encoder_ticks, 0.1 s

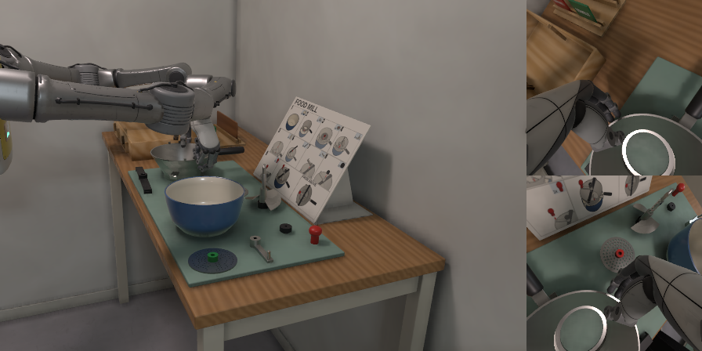R joints 82 12 -66 54 -106 93 -54, 641 130 89, -19 51 -84, 28 -79 -54, 24, tips 15 30 134, 26 70 135, 6 70 135, -11 43 71. L joints 53 57 -40 80 -111 99 -85, 640 309 89, -19 -51 -84, -29 -79 54, 25, tips 15 -29 134, 26 -71 135, 7 -70 135, -11 -43 71. Torso joints 743. Base. Camera 220 -1248 560, 40 85 -34, 91 -41 4
2975,2188,1301,2663,845,3104,1430,24,15,30,134,26,70,135,6,70,135,-11,43,71,2646,2697,1595,2955,782,3173,1081,25,15,-29,134,26,-71,135,7,-70,135,-11,-43,71,743,0,0,2048

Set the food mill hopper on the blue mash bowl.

2974,2186,1300,2663,844,3102,1432,20,15,33,133,25,67,135,6,68,134,-11,43,70,2644,2697,1594,2956,782,3171,1083,23,15,-30,134,25,-69,135,7,-69,135,-11,-43,71,743,0,0,2048
